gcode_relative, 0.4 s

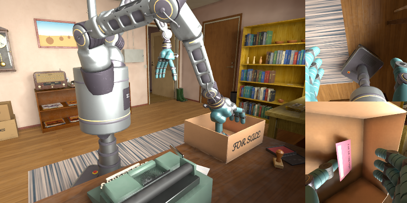R 830 -97 74, 49 43 -76, 57 50 65, 106, tips 0 -68 232, 37 67 235, 0 67 235, -37 67 235. L 423 427 332, 0 0 -100, 58 -82 0, 202, tips 0 120 232, 37 -117 234, 0 -117 234, -37 -117 234. Camera 480 -1142 495, -11 96 -24, 99 11 -2

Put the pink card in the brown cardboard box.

T1 G91 G1 X-0.9 Y0.6 Z0.2 A0.0 B0.0 C0.0 S126.4
T1 M100 (thumb) 0.0 -3.9 -0.1
